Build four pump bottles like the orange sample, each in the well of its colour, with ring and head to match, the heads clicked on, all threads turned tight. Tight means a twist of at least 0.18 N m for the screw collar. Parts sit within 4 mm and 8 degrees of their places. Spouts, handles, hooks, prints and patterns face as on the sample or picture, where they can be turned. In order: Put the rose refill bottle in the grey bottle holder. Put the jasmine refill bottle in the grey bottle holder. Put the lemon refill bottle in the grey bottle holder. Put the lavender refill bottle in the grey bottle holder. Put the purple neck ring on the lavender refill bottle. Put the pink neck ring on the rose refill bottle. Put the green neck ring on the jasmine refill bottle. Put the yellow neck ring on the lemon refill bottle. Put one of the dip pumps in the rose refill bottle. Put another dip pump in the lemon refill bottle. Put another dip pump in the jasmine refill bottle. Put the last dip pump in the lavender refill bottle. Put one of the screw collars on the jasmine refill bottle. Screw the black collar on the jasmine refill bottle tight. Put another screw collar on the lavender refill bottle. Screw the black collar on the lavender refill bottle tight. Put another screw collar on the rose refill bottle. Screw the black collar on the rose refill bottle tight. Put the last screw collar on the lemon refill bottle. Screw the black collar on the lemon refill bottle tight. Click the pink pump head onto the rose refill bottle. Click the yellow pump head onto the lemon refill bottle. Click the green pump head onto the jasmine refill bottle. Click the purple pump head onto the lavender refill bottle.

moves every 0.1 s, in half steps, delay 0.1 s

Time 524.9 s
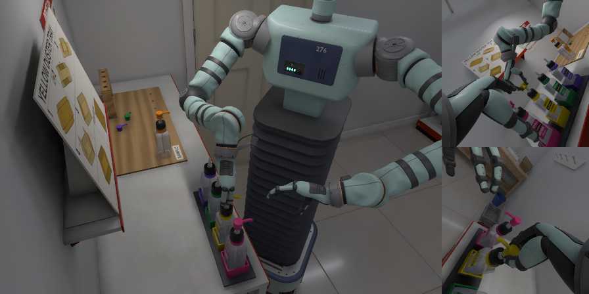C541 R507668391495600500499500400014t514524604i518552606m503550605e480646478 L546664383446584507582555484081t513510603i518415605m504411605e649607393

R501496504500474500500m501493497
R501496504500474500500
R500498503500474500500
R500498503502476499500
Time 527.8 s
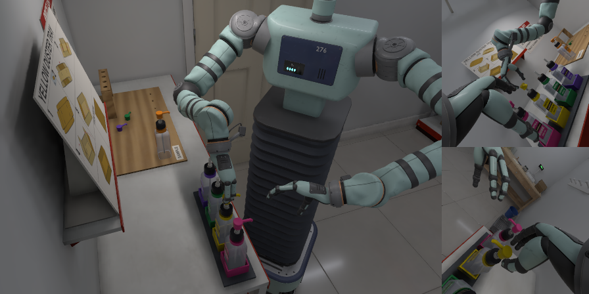C541 R506662392496600499523500403031t513518605i518561606m503561606e476642479 L546664383446584507582555484081t513510603i518415605m504410605e649607394

R441476557500530500500
R429484568500530500500
R424494574502528499500e461506571
R424500577502524499500e465508578
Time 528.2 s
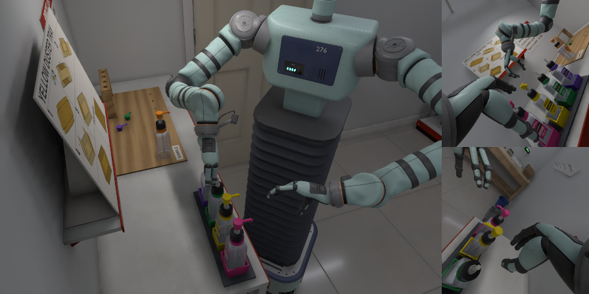C541 R495658403496600499502500400031t513518605i518561606m503561606e467641489 L546664383446584507582555484081t513510603i518415605m504411605e649607394

R424504577500522500500
R427508577500520500500
R428510579502520499500
R431512579502520499500
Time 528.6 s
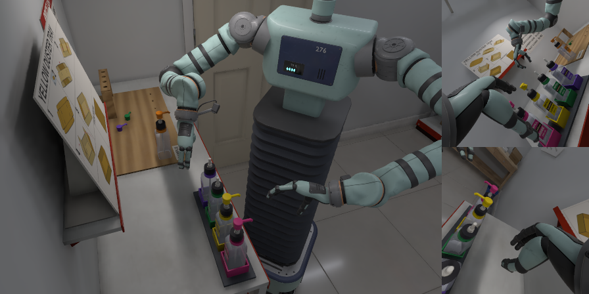C541 R478659420496600500485499401031t513518605i518561606m503561606e460641508 L546664383446584507582555484081t513510603i518415605m504411605e649607394

R431514579501518502500e493496589
R434516579501516502500e498496589
R435516581500516500500e501490589
R436518582500518500500e507488590
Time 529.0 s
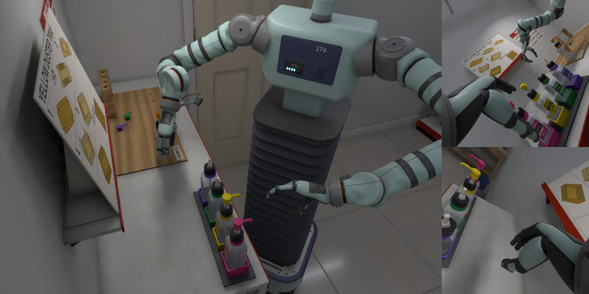C541 R462662437497600500471499404031t513518605i518561606m503561606e458640529 L546664383446584507582555484081t513510603i518415605m504411605e649607394

R439518582500518500500e513488584
R442518583501516502500e519488579
R441520584503516500500e523490575
R442520585502516499500
